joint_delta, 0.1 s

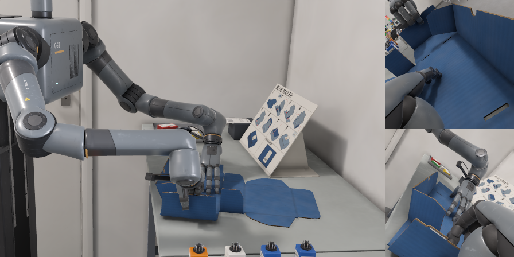R joints 32 46 -29 78 107 -74 -79, 563 -194 59, 1 29 -96, 0 96 29, 1, tips 18 26 111, 24 42 104, 6 45 70, -13 40 61. L joints 29 25 -30 80 64 -72 -55, 570 97 -5, 1 3 -100, -13 99 3, 96, tips 20 38 106, 33 -137 101, 6 -148 102, -21 -140 102. Torso joints 746. Base. Camera 764 -1369 600, -16 95 -27, 98 18 5

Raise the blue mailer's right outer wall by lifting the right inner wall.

R527521469571450511594499t501513491i499494496m500500497r500500497 L510490483463494500491500t498497502i499505505m500510509r501504504 T499 B500500500
